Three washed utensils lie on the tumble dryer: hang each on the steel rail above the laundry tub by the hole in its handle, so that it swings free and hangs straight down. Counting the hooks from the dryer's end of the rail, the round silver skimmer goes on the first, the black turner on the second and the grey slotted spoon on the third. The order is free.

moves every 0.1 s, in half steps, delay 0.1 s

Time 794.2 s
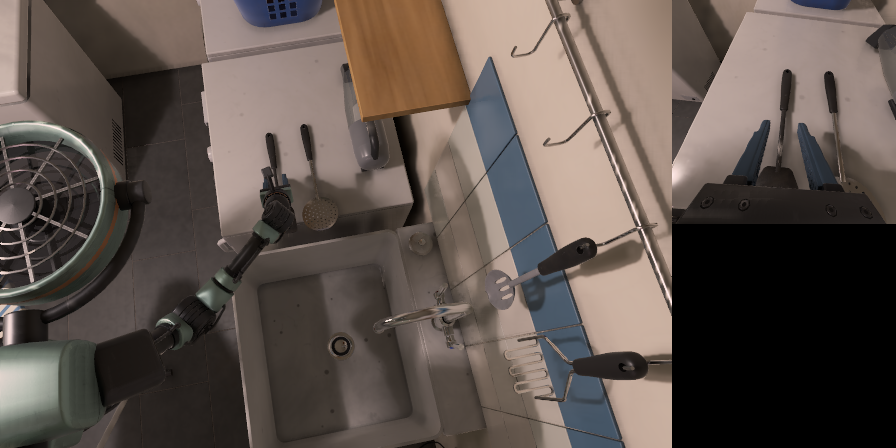C573 R459803380486571569598500520040e420766278

R495518512
R492536522
R490546531500502500500
R491548532
R493538520
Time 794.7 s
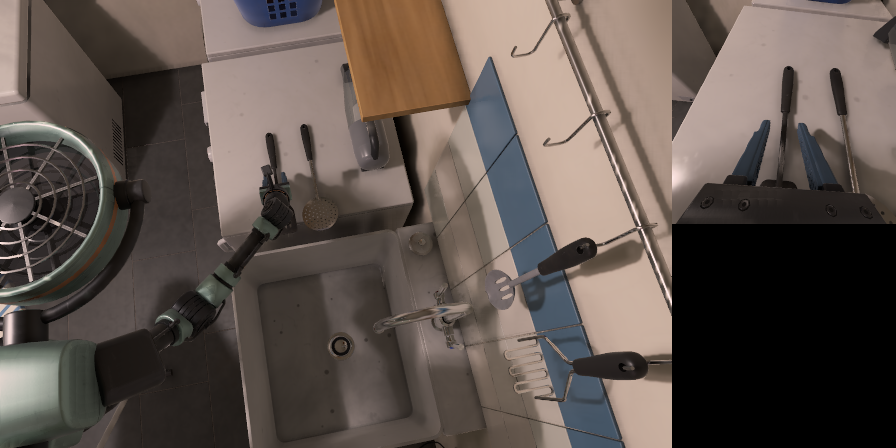C573 R457811385486571569598500519040e420764280

R497524510
R499516504
R499510504
R500508503
R500506503
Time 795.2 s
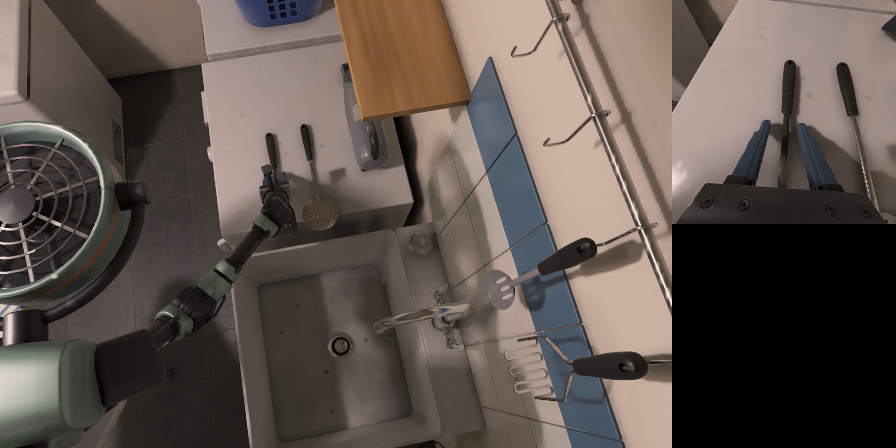C573 R456816388487571569598500519040e421762283

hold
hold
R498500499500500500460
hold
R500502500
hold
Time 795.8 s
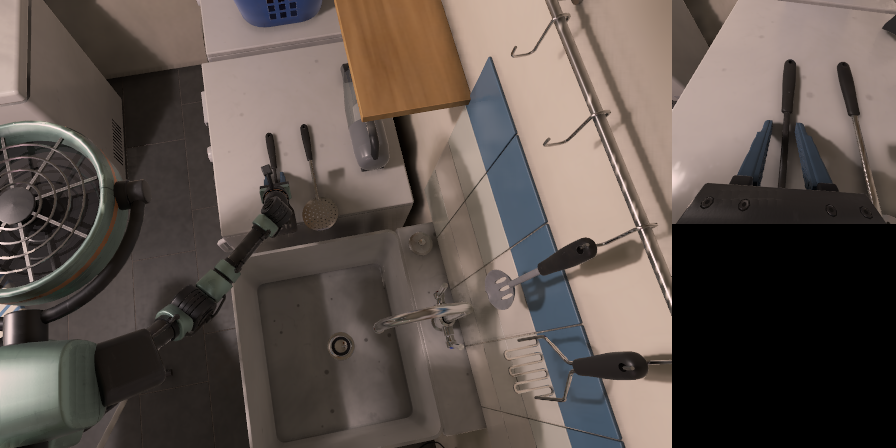C573 R456817388487571569598500519026e421762283

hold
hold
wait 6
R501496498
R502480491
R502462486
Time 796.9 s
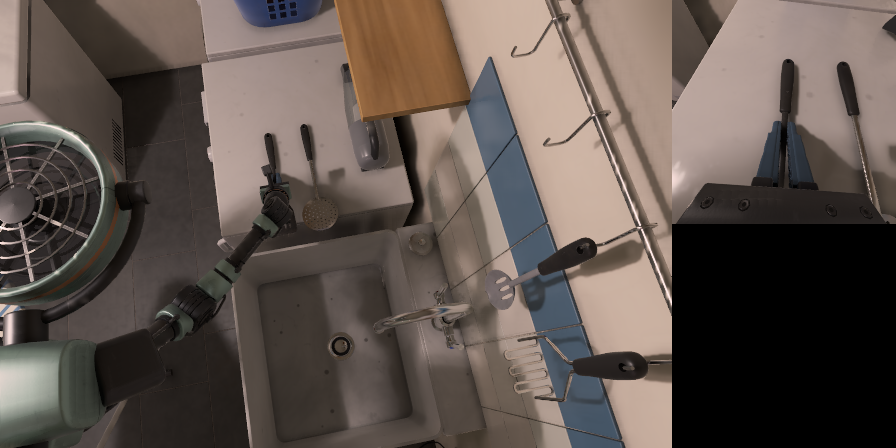C573 R456817388487571569598500519008e421762283

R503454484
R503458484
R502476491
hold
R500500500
